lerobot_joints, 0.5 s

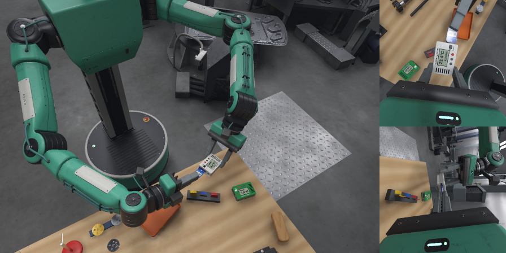R joints 63 19 -51 53 126 -68 8, 769 -32 159, 1 97 -22, -6 22 97, 1. L joints 91 26 -95 69 110 -62 143, 753 73 141, 12 -47 -87, -97 -25 0, 49. Torso joints 637. Camera 1021 -269 854, -48 39 -79, 60 80 4
{"right_j1.pos": 63.0, "right_j2.pos": 19.2, "right_j3.pos": -51.1, "right_j4.pos": 53.3, "right_j5.pos": 126.0, "right_j6.pos": -68.5, "right_j7.pos": 7.6, "right_grip.pos": 1, "left_j1.pos": 91.1, "left_j2.pos": 26.1, "left_j3.pos": -95.4, "left_j4.pos": 69.2, "left_j5.pos": 109.8, "left_j6.pos": -61.6, "left_j7.pos": 142.6, "left_grip.pos": 45, "t1.pos": 637.5}

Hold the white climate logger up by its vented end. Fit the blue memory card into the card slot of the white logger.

{"right_j1.pos": 62.8, "right_j2.pos": 18.9, "right_j3.pos": -51.2, "right_j4.pos": 53.6, "right_j5.pos": 125.8, "right_j6.pos": -68.0, "right_j7.pos": 7.7, "right_grip.pos": 0, "left_j1.pos": 91.1, "left_j2.pos": 26.1, "left_j3.pos": -95.3, "left_j4.pos": 69.3, "left_j5.pos": 109.8, "left_j6.pos": -61.6, "left_j7.pos": 142.6, "left_grip.pos": 36, "t1.pos": 637.5}
